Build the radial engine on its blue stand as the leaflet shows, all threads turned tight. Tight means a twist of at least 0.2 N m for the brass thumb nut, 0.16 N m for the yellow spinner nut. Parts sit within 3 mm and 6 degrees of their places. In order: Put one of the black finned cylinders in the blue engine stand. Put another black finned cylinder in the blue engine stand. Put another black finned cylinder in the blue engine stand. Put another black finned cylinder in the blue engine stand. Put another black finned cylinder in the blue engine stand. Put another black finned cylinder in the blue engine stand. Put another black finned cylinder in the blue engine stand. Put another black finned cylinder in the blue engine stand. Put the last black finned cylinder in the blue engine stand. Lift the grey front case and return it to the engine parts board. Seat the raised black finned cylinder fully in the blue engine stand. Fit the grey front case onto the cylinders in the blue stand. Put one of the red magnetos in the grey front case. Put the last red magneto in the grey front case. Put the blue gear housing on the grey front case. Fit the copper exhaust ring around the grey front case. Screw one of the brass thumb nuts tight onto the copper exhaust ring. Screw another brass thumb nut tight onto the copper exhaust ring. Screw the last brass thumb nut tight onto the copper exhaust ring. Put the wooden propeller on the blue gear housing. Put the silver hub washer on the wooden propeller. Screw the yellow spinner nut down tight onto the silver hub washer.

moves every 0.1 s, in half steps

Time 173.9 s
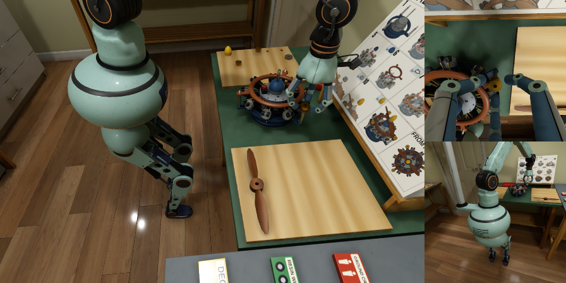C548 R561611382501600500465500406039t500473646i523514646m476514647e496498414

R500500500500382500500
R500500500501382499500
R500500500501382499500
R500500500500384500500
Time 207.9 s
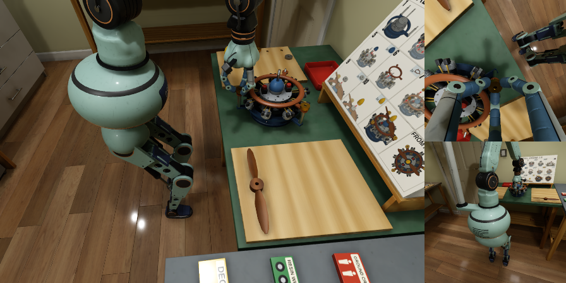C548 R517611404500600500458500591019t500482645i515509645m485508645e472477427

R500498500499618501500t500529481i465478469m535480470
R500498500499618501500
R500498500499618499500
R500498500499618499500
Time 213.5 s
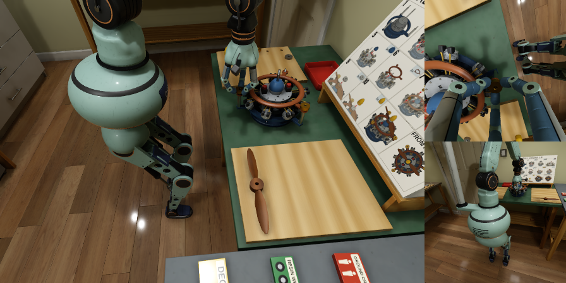C548 R517611404500600499429501571019t500483646i515509646m485509645e473477427

R499498501500550500500m526485482
R500498500500592500500
R500498500500614500500t500525484i469484476m528482478
R499498501500618500500t500528482i465482472m530479474
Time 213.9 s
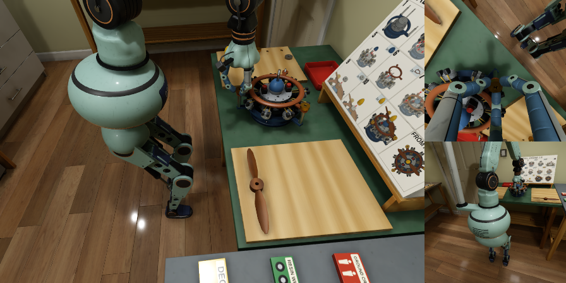C548 R517611404500600499469501595019t500483646i516508646m486510645e473477427

R499498501500618500500t500530479i462481467m533477470
R499498501499616501500
R499498501499618501500i463481468
R501498501500616500500t500530480
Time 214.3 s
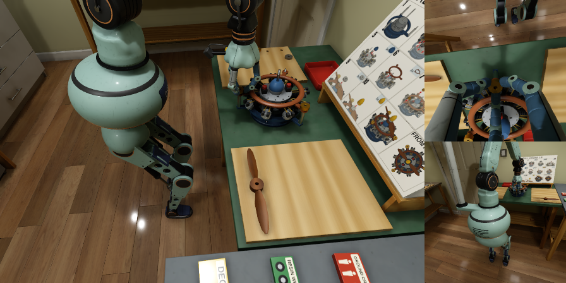C548 R517612404499600499563501577018t500483645i515508645m486510645e473477427

R501498501500618500500
R501498501499618499500
R501498501497618500500
R501498501500618500500
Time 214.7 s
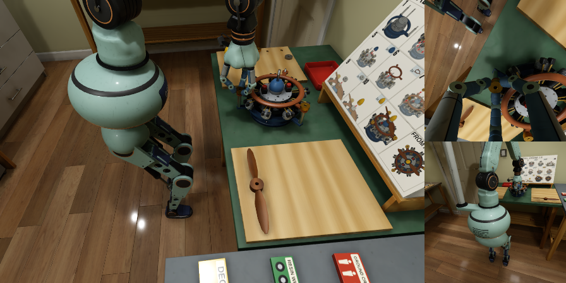C548 R517612404500600499600500500018t500484645i515508645m486510645e473477427

R501498501500616500500
R500498500500616500500
R500498500500618500500
R501498501500618500500
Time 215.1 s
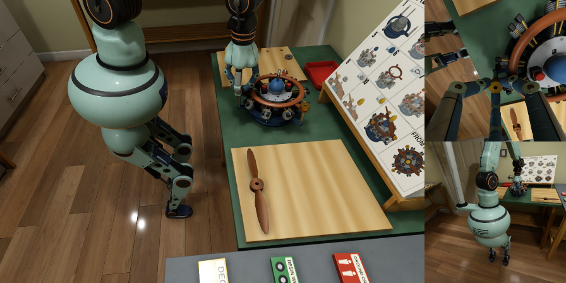C548 R517612404500600500563500423018t500484645i515508645m486510645e473477427

R500498500499618501500
R500498500497618500500
R500498500499616499500m533477470
R500498500500618500500
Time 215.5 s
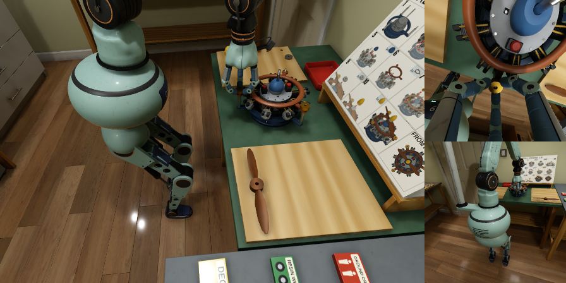C548 R517612404501600500480500402018t500484645i515508645m485510645e472477427

R500498500500618500500
R500498500499616501500
R500498500499618501500
R500498500500618500500
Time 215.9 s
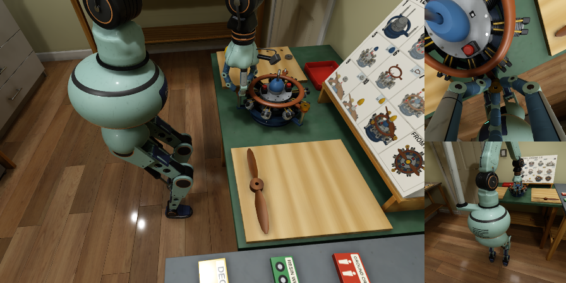C548 R517612404500600500412500453018t500484645i515508645m485509645e473477427

R500498500500618500500
R500498500499610501500t500523486i470484478m527481480
R499496501499568501500t500508496i489494494m510493495
R499494501500516500500t500499500i501500500m499500500
